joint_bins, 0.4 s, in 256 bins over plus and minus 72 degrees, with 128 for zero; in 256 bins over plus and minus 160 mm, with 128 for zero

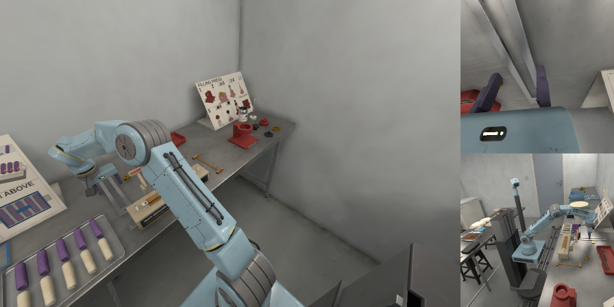R joints 0 45 26 74 -42 78 5, 648 154 36, 0 -1 -100, -2 100 -1, 62. Torso joints 400. Base. Camera -1 122 550, 53 -58 -62, -74 -68 0

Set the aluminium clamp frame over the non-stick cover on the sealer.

128 131 128 128 128 125 130 218 127 128 128 128
